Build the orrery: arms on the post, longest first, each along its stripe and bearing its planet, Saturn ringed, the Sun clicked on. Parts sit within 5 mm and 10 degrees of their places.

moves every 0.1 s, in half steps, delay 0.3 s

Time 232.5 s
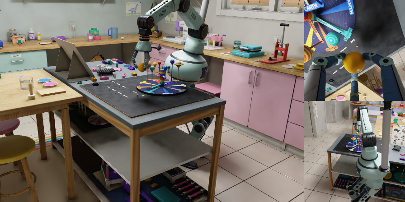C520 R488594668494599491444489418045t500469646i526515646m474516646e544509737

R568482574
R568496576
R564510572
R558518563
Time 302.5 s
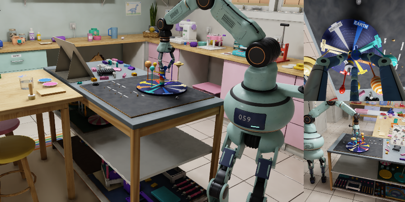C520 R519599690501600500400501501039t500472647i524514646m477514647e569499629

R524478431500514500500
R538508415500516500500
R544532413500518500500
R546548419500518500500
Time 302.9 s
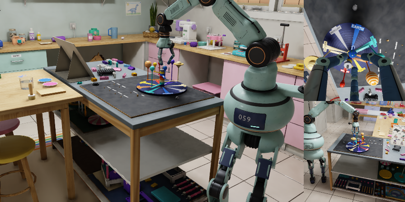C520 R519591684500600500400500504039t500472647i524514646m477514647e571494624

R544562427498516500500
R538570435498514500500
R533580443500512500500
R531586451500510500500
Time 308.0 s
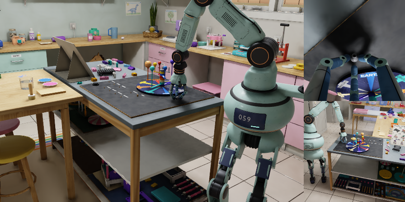C520 R538635652499598517413491549024t500481647i517510647m481510647e562495612

Rt500506497i492494496
R500496498506498498500t500507498m505498498
R500494498514498498500t500506498i496493497
R500494498518498498500m501500500
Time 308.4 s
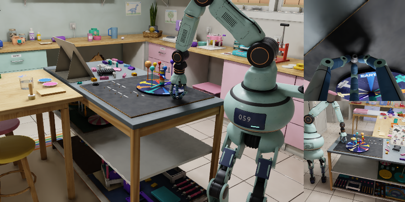C520 R538635652499598517413491549015t500482646i513510645m488506643e562495612

R500496496520500498500i496492497
R500496496520500500500
R498496496522500501500
R500496496526500501500i497491497
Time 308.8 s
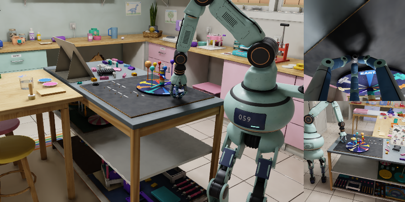C520 R539634652500596527412487546014t500483646i513510645m491506643e561495609

R498496496530500503500
R496498494532500503500
R496500494534500501500
R498504494534500501500
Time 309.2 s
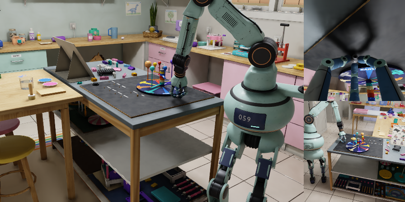C520 R539633651500590543412479543014t500483646i513510646m491506643e559495603

R498504494532500503500
R498504496526500501500
R500502498518500500500
R500502498512500500500
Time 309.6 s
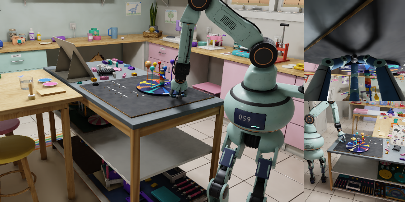C520 R538633651499575566413467536014t500482646i514509646m491506643e551502593

R500502498508500500500
hold
hold
Ri497491497
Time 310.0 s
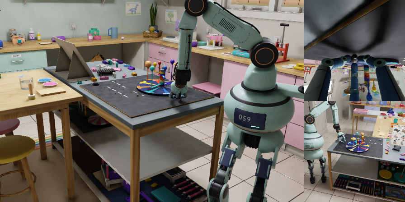C520 R538634650499568573413464533014t500482646i514509646m491506643e548505591

hold
hold
Rt500503499i498495499
Rt500501500i499500500
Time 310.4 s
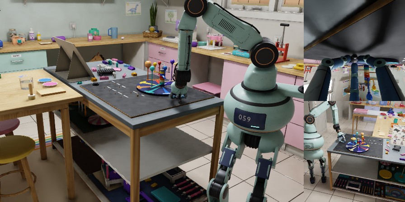C520 R538634650499568574413463532014t500482646i514509646m491506643e547506590

Rt500498500i501501500m498501500
Rt500496499i502502499m496502500
Rt500492499i507504499m492505501
Rt500492500i508504500m490505503
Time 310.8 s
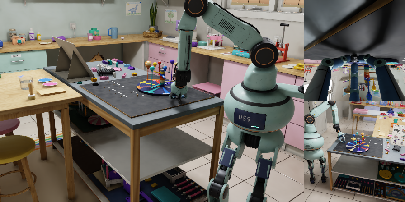C520 R538634650499568574413464532016t500481647i515510647m490506643e548506590

Rt500495501i506503501m491505503
Ri503501501
Rm496502501
hold
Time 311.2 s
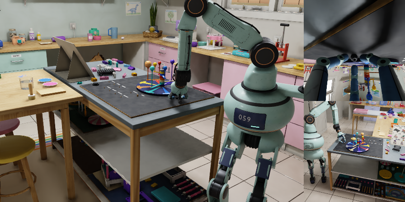C520 R538634650499568574413464532034t500473646i522514646m481511645e548506590

Rm498501501
hold
hold
R500490488
R500480480498498498500
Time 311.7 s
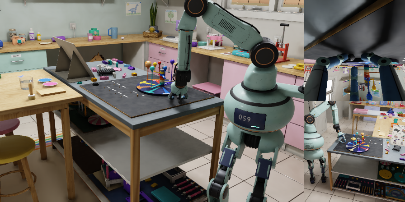C520 R538634650499568574413464532038t500473647i523514647m477513646e548506590

R502478486484490490500
R502482502468482481500
R502488512460476479500
R502492516460474481500
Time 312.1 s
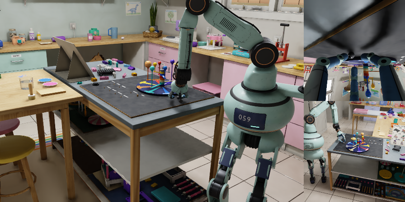C520 R538631648499571571411468531038t500473647i523514647m477513647e551501589

R502494514462476483500
R500496512470480487500
R500498510476482491500
R502498508480484494500
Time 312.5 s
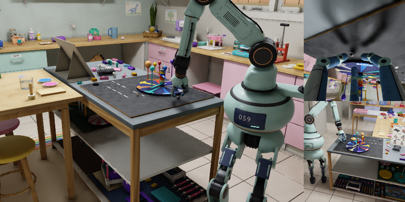C520 R539629650499587550403487522038t500473647i523514647m477513647e558494596

R502498508480484494500
R502500510480484494500
R500500510478484493500
R500500510476482495500
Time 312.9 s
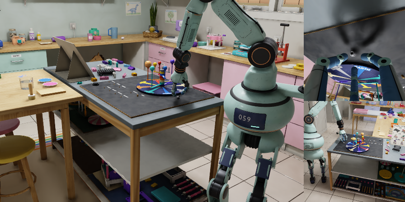C520 R539628651499594534401495511038t500473647i523514647m477513647e563491603

R502502508474480495500
R502502510474480497500
R500502510476480497500
R500504510478482499500
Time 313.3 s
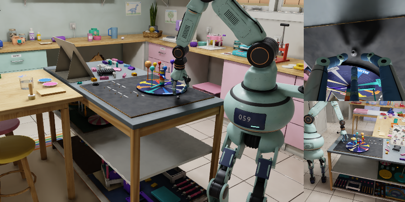C520 R539628653500598518400500499038t500473647i523514647m477513647e565491609

R498506506486488500500
R500506504494494500500
hold
R500502500
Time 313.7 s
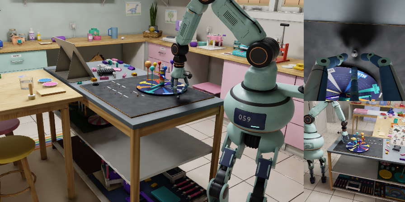C520 R539629655500600502401500485038t500473647i523514647m477513647e567493616

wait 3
R500506500t500503499i497498499m503498499
R500512500t500504498i496497498m505497498
R498516500500498500500t500502499i498498499m503498499
R498518500t500502499i497498499m503498499
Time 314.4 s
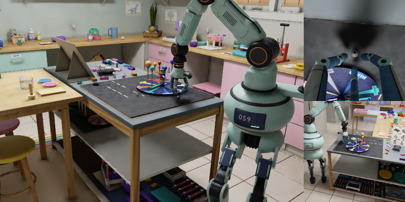C520 R539630655500600500401500484038t500473647i523514647m477513647e566494618

R500518498
R500516498
R500510500t500497501i502502501m498501501
Rt500501500i499499500m502499500
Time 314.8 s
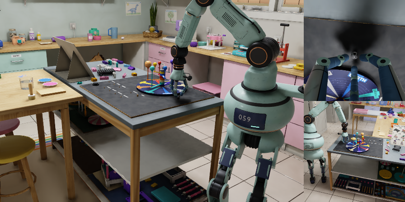C520 R538633655500600500402500483031t500476645i520512645m480511645e565496619

R500502500t500501500
hold
Rt500499501i503502501m497502501
hold
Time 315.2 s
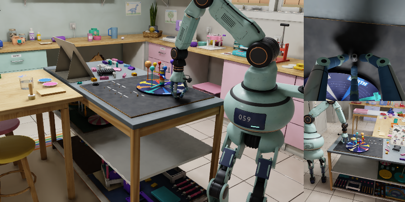C520 R538636655500600500401500483029t500476646i519511645m481511646e564498620

hold
Rt500504501i497498501m503498501
Ri497498500m504498500
Rt500505500i496498500
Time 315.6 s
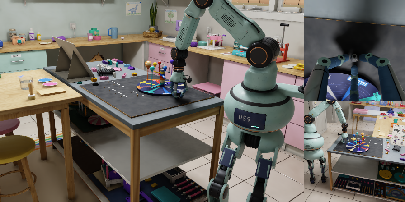C520 R538636655500600500402500483031t500476646i521512646m480511646e564498620

hold
Rt500504498i495497498m505497498
Rt500502500i497498500m502499500
Rt500503499i497498499m503498499
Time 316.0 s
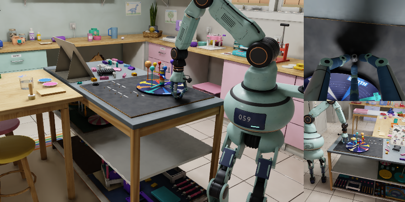C520 R538636655500600500402500483024t500480647i518510646m483510646e564498620

Rt500506498i494496497m505497498
Rt500507497i493495496m506497497
Rt500507497m506497497
Ri495493497
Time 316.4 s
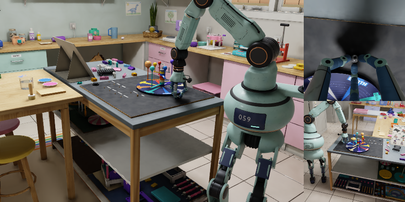C520 R538636655500600500402500483020t500482647i516510647m486508646e564498620

Rm501499499
Rm501499500
Ri495492497
hold
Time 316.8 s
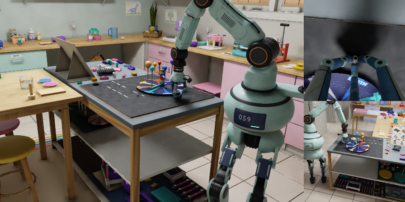C520 R538636655500600500402500483014t500483646i514511646m491505643e564498620

hold
R500500500500508500500
R500500502500516500500
R502500502500524500500
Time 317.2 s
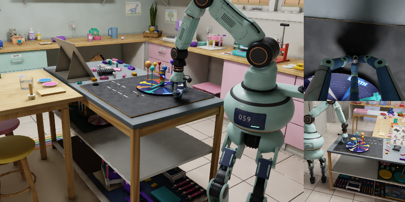C520 R538636655500600500402500483014t500483646i515510646m491505643e564498620

R502498502500530500500
R502498500502532502500
R504498500504534502500i495491497m501500499
R504498500504534502500
